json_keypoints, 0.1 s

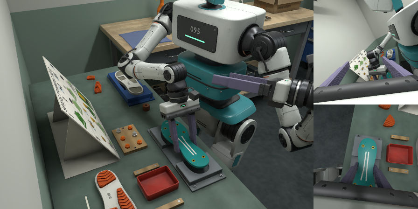R 352 183 51, 7 32 -94, 98 -22 0, 57. L 307 279 338, 31 -95 -7, -89 -27 -36, 128. Base. Camera 873 688 702, -51 -65 -55, -78 62 -1
{"right": {"points": [343.9, 144.8, 163.9, 314.3, 191.8, 50.7, 389.7, 175.1, 50.4]}, "left": {"points": [269.0, 392.5, 345.7, 240.6, 258.8, 311.1, 372.6, 298.8, 364.7]}, "base": [0.0, 0.0, 0.000]}

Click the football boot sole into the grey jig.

{"right": {"points": [344.5, 144.2, 152.9, 319.9, 189.9, 39.7, 385.4, 175.4, 39.4]}, "left": {"points": [268.7, 392.5, 345.7, 240.2, 258.9, 311.0, 372.3, 298.8, 364.6]}, "base": [-0.1, 0.0, 0.000]}
